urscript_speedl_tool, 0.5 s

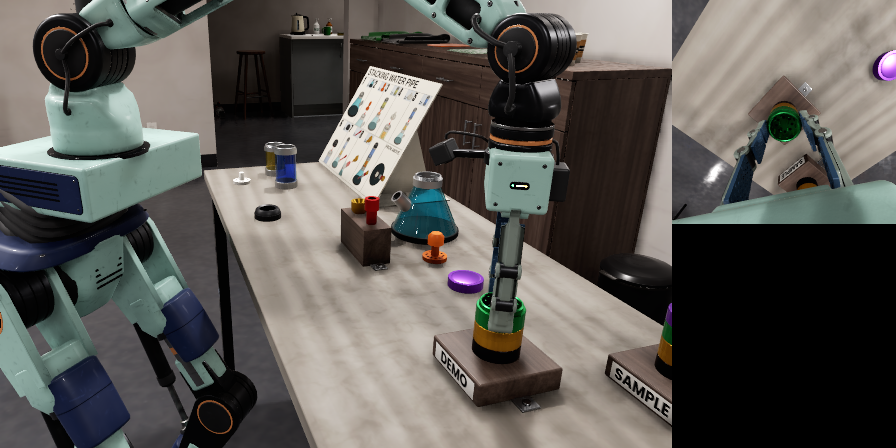R 193 314 588, 0 100 0, 22 0 98, 54. Base. Camera 1192, 0 35 94, 100 -1 0

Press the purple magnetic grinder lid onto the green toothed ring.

speedl(in_tool([0.000, -0.001, 0.000, 0.00, 0.00, 0.00]), a=5)
rq_move(125)
set_base([0.000, 0.000, 0.000])
